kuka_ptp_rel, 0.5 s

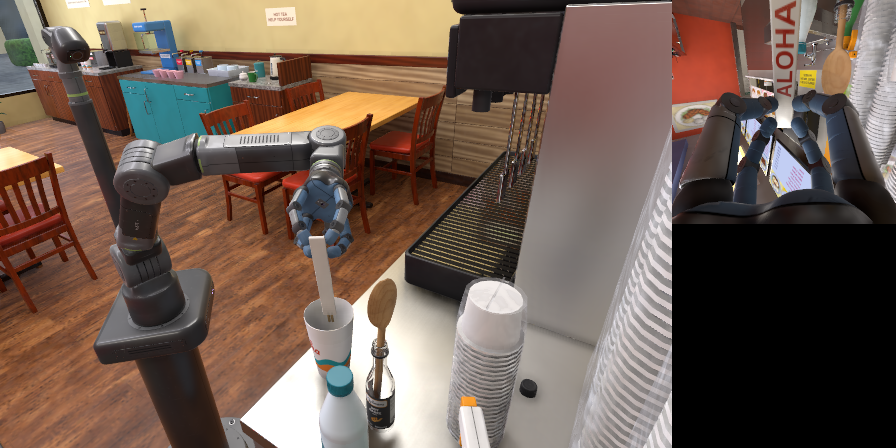R joints -122 -29 -124 75 82 -96 -131, 449 -418 304, -21 -94 -26, 65 -33 69, 25, tips 0 -20 145, 23 1 145, 2 21 145, -21 -2 145. Camera 410 -949 633, 11 87 -49, 99 -16 -6

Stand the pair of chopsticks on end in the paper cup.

PTP_REL {A1 1.65, A2 -3.17, A3 0.24, A4 8.69, A5 -1.86, A6 0.06, A7 9.96}
GRIP(10.8)
